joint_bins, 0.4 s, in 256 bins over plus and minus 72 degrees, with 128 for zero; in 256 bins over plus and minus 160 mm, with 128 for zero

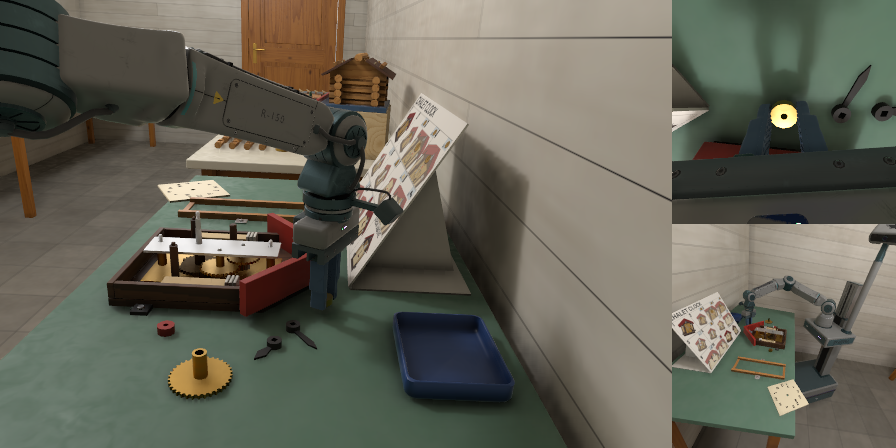R joints 41 70 64 73 -62 73 -107, 680 -110 848, 0 1 -100, -77 -64 0, 24. Torso joints 497. Base. Camera 415 -680 1186, 41 84 -35, 91 -42 5

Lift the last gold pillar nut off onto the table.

128 130 128 128 126 127 129 0 128 128 128 128
